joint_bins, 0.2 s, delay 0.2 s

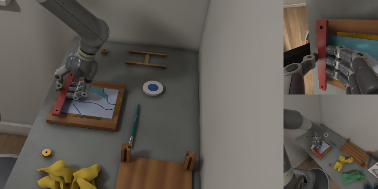R joints -5 18 -15 120 -8 73 -6, 422 -22 50, -29 16 -94, 79 -51 -34, 18, tips 0 -45 180, 30 -4 167, 0 -4 166, -30 -4 168. Torso joints 630. Base. Camera 212 -916 905, 35 63 -69, 90 -44 6

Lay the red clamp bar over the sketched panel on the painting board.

128 130 128 129 130 125 128 6 128 128 128 128 128 128 128 128 128 128 128 128 128 128 128 128
